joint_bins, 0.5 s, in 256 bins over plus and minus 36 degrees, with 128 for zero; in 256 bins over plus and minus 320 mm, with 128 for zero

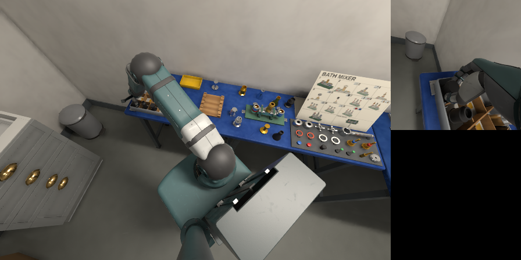R joints -3 62 83 -3 14, 728 55 58, 1 14 -99, 99 -14 -1, 35, tips 16 21 125, 21 71 126, 4 70 125. Torso joints 703. Base. Head -38 62. Camera -9 134 856, 37 -29 -88, -62 -79 0

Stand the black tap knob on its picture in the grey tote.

128 128 128 128 128 135 128 123 128 128 133 128 128 133 128 128 128 128 128 128 128
